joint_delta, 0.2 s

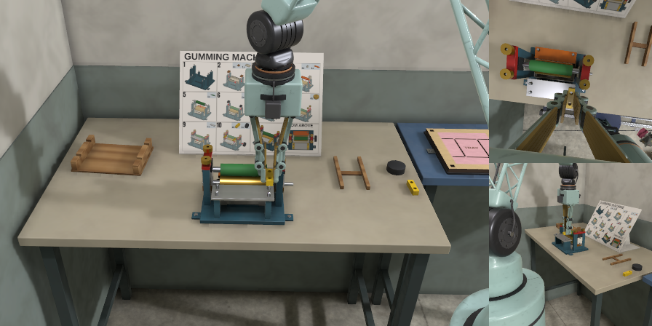R joints 50 28 122 0 31 40, 424 -479 960, -1 0 -100, -100 0 1, 15. Torso joints 98. Base. Camera 468 509 1627, 1 -84 -55, -100 -2 1

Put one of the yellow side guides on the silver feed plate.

R501509504500486498493 B500500500
